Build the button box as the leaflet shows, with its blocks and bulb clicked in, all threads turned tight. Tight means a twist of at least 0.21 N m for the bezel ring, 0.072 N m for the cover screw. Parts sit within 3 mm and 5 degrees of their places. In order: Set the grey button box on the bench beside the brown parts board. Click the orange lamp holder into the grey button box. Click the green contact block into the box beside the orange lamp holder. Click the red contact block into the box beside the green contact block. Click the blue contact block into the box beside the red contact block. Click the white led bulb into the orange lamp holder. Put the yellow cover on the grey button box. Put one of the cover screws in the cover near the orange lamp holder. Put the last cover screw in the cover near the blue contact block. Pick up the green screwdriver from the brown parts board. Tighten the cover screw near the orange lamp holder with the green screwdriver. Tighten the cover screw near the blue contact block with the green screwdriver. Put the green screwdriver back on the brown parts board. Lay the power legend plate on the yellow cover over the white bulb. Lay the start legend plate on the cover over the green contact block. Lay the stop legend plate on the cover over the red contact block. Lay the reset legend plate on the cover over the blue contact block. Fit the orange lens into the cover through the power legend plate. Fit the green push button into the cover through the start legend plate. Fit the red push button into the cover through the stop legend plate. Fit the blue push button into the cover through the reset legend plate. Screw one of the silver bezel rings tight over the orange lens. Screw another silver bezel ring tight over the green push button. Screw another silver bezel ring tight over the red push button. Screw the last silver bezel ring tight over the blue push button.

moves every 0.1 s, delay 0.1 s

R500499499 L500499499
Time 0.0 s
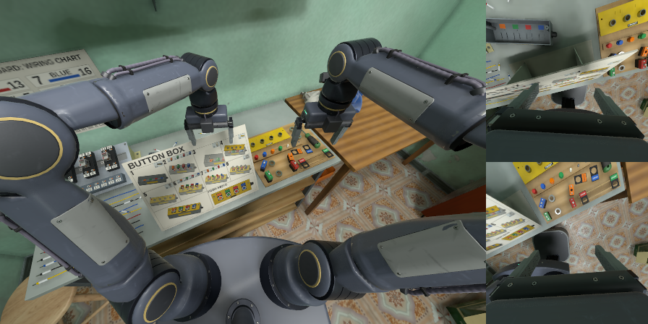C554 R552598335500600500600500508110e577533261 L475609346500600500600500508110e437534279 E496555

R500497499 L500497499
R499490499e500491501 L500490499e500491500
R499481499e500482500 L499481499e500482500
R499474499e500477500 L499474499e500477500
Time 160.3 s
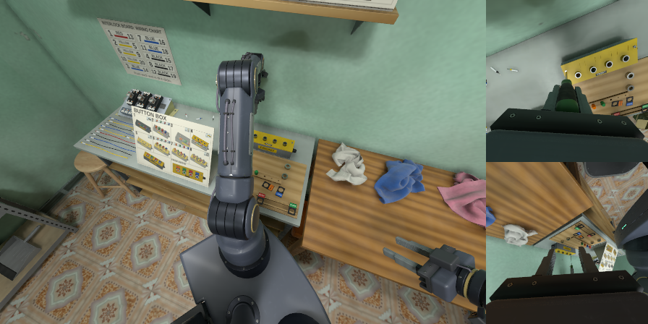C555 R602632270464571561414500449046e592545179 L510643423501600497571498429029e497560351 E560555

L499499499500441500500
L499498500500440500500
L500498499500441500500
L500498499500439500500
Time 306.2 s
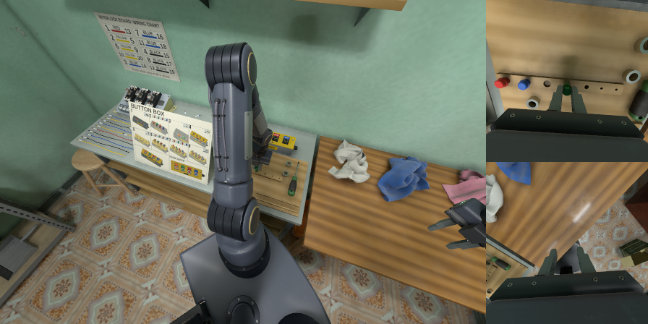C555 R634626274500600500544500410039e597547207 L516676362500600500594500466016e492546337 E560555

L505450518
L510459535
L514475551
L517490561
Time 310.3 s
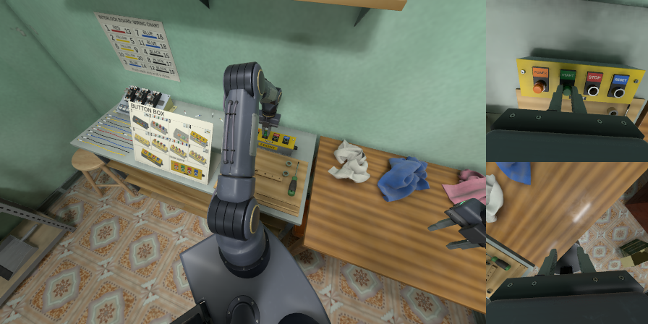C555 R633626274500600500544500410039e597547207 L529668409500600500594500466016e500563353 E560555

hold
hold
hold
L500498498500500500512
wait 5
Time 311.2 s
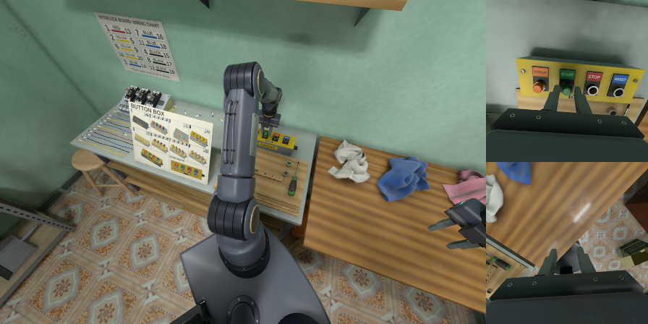C555 R633626274500600500544500410039e597547207 L529668409500600500594500466028e500563353 E560555

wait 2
L499491499
L498481498500499500500
L492471493500492500500
L484468486500484500503
L474475478501475500500
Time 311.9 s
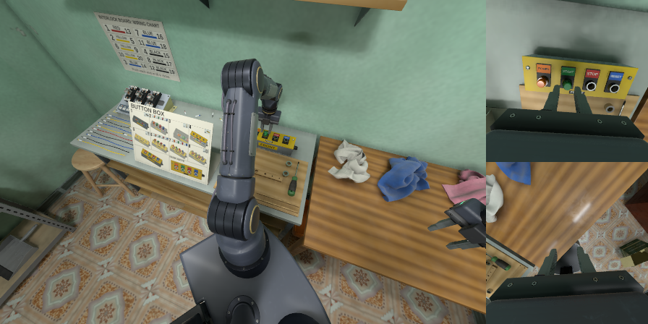C555 R633626274500600500544500410039e597547207 L528662408500600499595500470028e499559350 E560555

L467486473500468500500
L460494468500461500500
L457498466500457500500
L455499464500455500500
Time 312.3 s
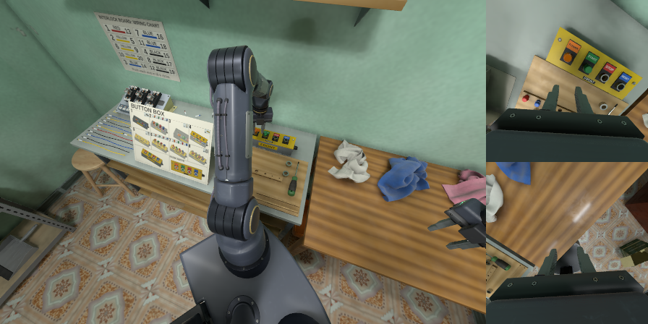C555 R633626274500600500544500410039e597547207 L515655398500600500599500513031e493548340 E560555

L455499463500455500500
L457500465500458500500
L459502467499460500500
L463509471499464500500
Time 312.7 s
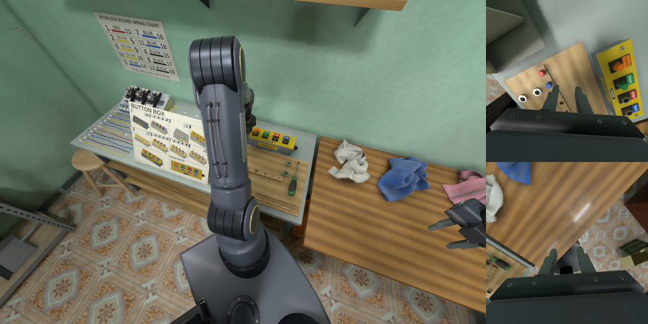C555 R634626274500600500544500410039e597547207 L497655384501600501572499569031e487541329 E560555

L469519475500469500500
L480527483500480501500e498507511
L489531490500490501500
L496527496500497500500
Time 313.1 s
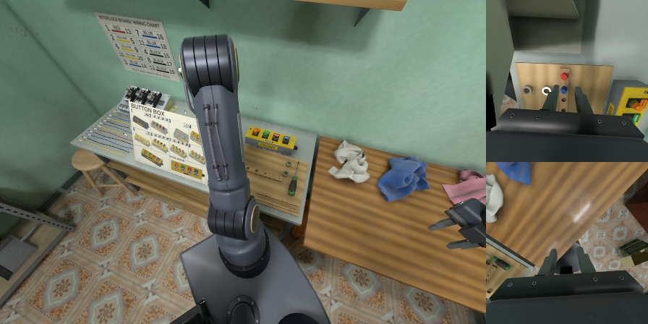C555 R634626274500600500544500410039e597547208 L485662375500600500537500593031e485540328 E560555

L499519499
L500510499500500500500
hold
hold
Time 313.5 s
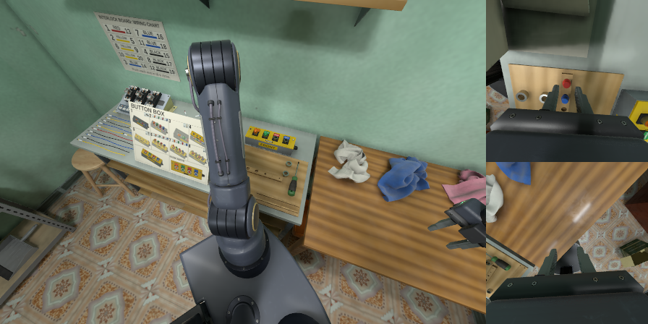C555 R634626274500600500544500410039e597547207 L484671374500600500534500594031e486544334 E560555

hold
hold
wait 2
L500508499
L501517498
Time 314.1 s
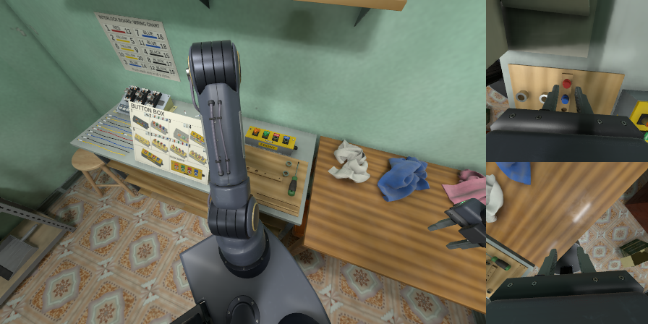C555 R634626274500600500544500410039e597547207 L484671374500600500534500594031e486544335 E560555

L501521498
L500518499
L499510499
L499503499
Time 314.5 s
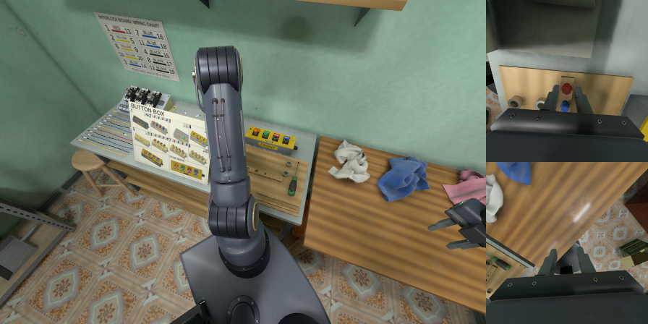C555 R634626274500600500544500410039e597547207 L484679373500600500534500594031e487549340 E560555

hold
L500499499500500500495
hold
hold
L500499499500500500495
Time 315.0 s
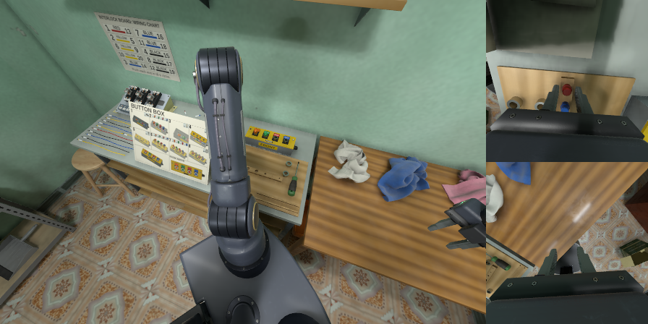C555 R634626274500600500544500410039e597547207 L484680373500600500534500594026e487550341 E560555

hold
L500499499500500500495
hold
L499499499500500500495
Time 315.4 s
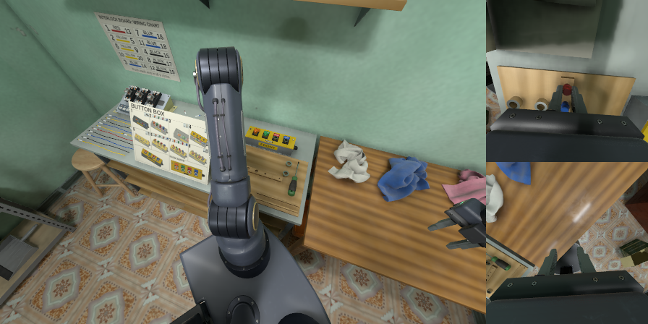C555 R634626274500600500544500410039e597547207 L485680373500600500534500594017e487550341 E560555

hold
L499499499501500500495
hold
L500499499500500500504
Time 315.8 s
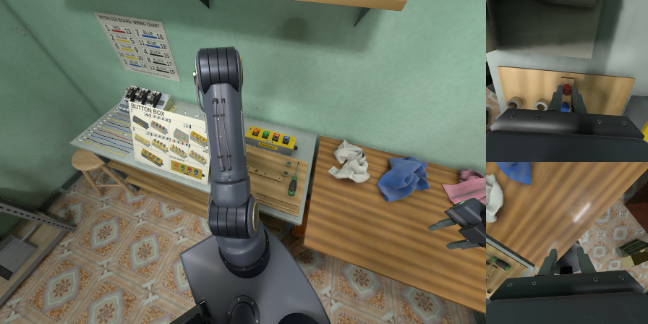C555 R634626274500600500544500410039e597547207 L484680373500600500534500594016e487550341 E560555

hold
hold
hold
L500491499
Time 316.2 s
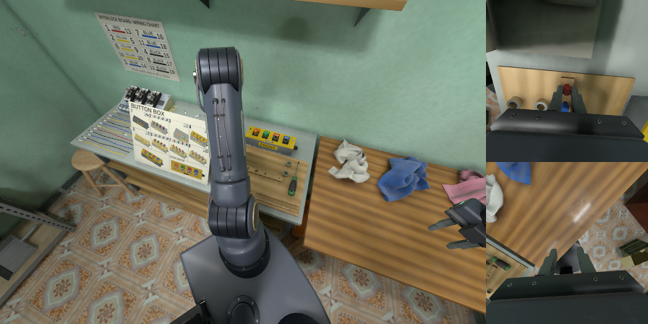C555 R634626274500600500544500410039e597547207 L484680374500600500534500594016e487550341 E560555

L500480499
L500466499
L502456500500502500500
L511453504500509500500
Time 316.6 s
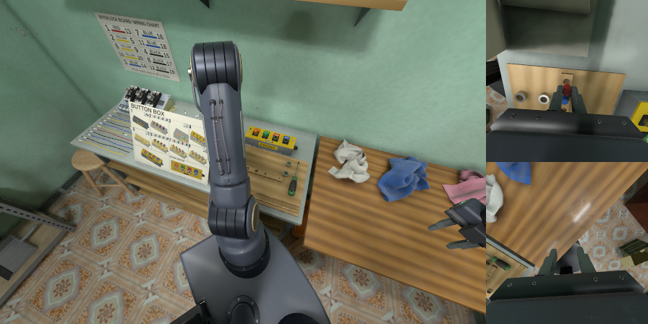C555 R634626274500600500544500410039e597547207 L485672374500600500534500594016e486545335 E560555

L522456511500518500500
L535470519500528500500
L544487523500534500500
L551497527500539500500
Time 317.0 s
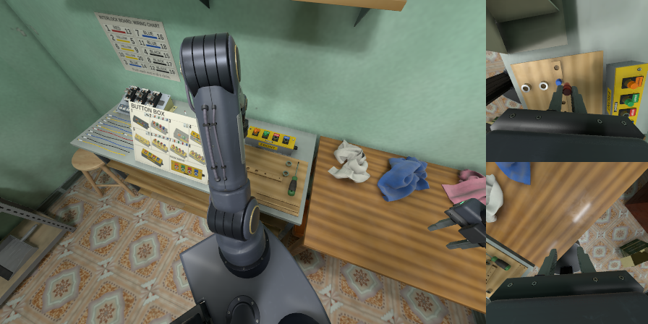C555 R634626274500600500544500410039e597547208 L495655380500600500560500580016e486539326 E560555

L554499529500542500500
L554500529500543500500
L555499528500543499500e517520527
L553499528500542499500e517522526
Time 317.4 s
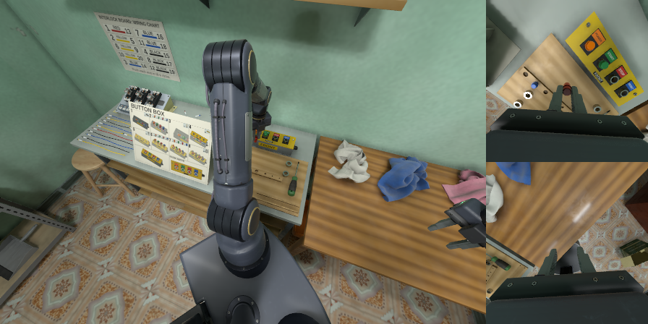C555 R634626274500600500544500410039e597547207 L518655392499600500595501531016e493544335 E560555

L549500527501539500500e518524525
L546504524501536500500e520525523
L539508520501531500500
L524512512500519499500
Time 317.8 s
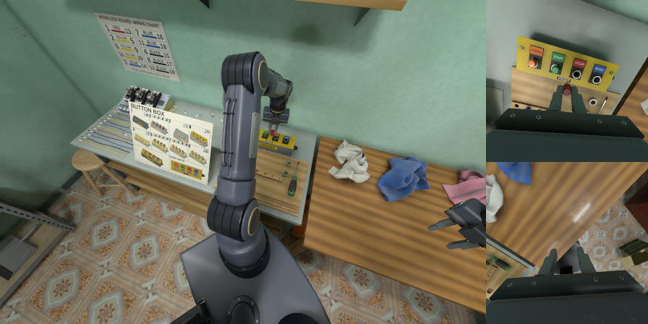C555 R633626274500600500544500410039e597547207 L538656403499600500597501478016e500554346 E560555

L510513505500508499500
L502508500
L499502499501500500500
hold
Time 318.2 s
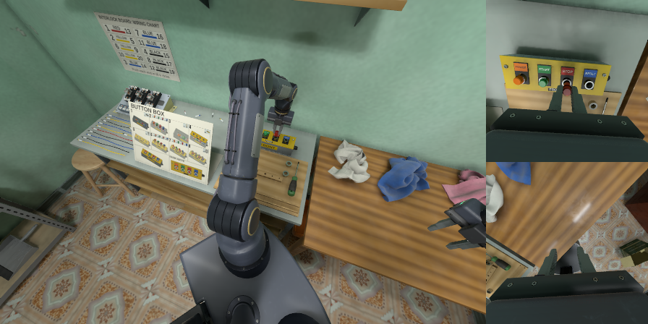C555 R633626274500600500544500410039e597547207 L542661405500600500594500466016e504560350 E560555

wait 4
L500499498
L500500498
L500502498
L499504498
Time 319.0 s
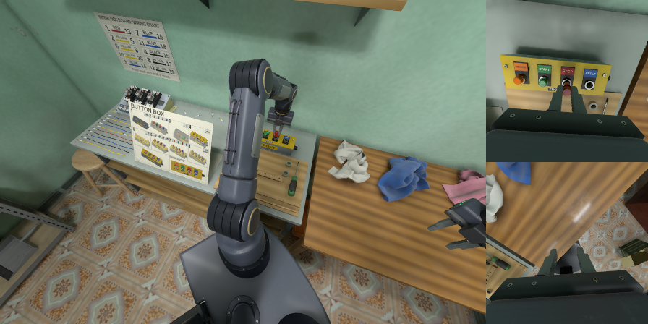C555 R633626274500600500544500410039e597547207 L542661405500600500594500466016e504560350 E560555

L499504499
L500504499
L500505499
L500505499
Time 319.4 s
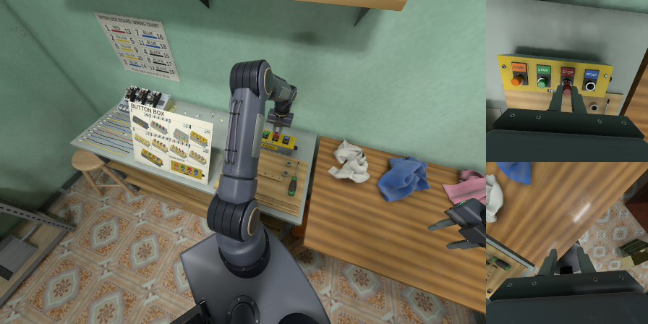C555 R633626274500600500544500410039e597547207 L542663405500600500594500466016e505561351 E560555

L499505499
L499504499
L499504499
L500504499
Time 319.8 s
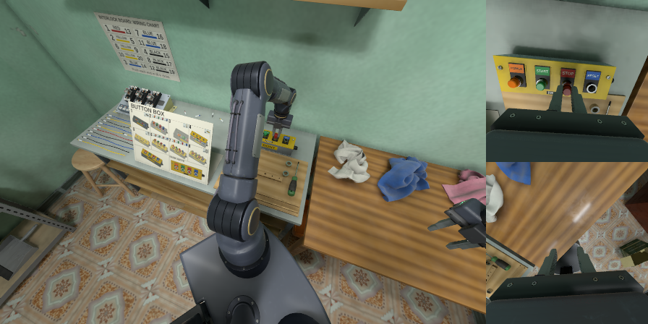C555 R633626274500600500544500410039e597547207 L542665405500600500594500466016e505562351 E560555

L500505499
L500505499
L500503499
hold
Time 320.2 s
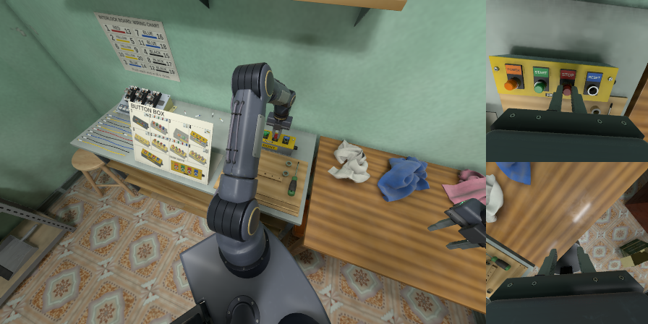C555 R633626274500600500544500410039e597547207 L542668405500600500594500466016e505563352 E560555

hold
L499499498
hold
hold
L500499499500500500512
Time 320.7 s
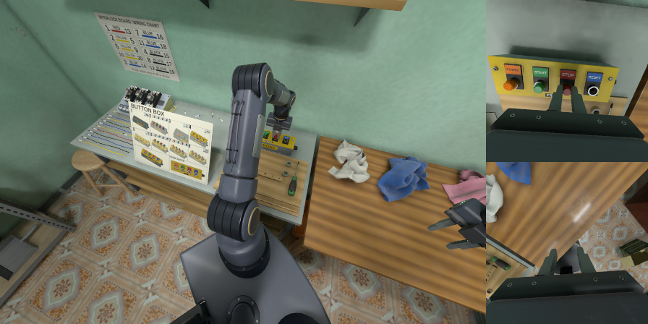C555 R633626274500600500544500410039e597547207 L542668405500600500594500466016e505563352 E560555

hold
hold
hold
hold
hold
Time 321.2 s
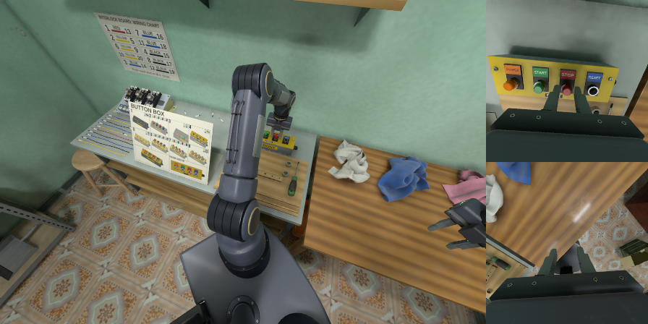C555 R633626274500600500544500410039e597547207 L542668405500600500594500466028e506563352 E560555

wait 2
L499489499
L498479498
L489469491
L478467482500500500503
